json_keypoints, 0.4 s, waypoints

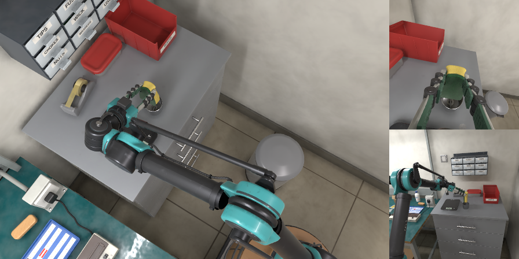R 946 -250 156, 3 -88 -48, -100 -2 -3, 34. Camera 554 105 1199, 16 -29 -94, -85 -52 1
{"arm": {"points": [942.9, -144.9, 213.4, 973.3, -249.8, 156.8, 919.5, -250.7, 155.2]}}

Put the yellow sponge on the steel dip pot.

{"arm": {"points": [934.3, -135.5, 195.2, 964.1, -243.2, 144.2, 911.8, -244.8, 143.9]}}
